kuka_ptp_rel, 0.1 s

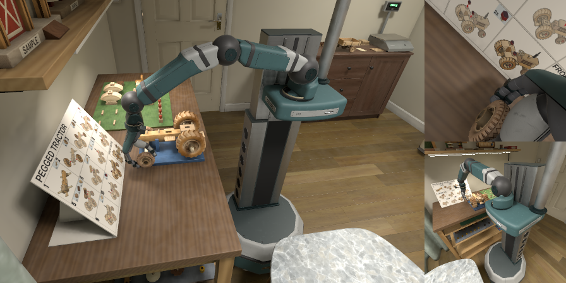R joints 83 68 53 53 7, 157 -631 901, 1 53 -85, 1 -85 -53, 63, tips 15 8 125, 23 86 126, 6 86 125. Torso joints 719. Base. Camera 951 -553 1560, -78 18 -59, 19 98 4

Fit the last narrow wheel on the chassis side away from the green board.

PTP_REL {A1 0.13, A2 0.18, A3 -0.40, A4 0.48, A5 -0.39}
GRIP(48.0)
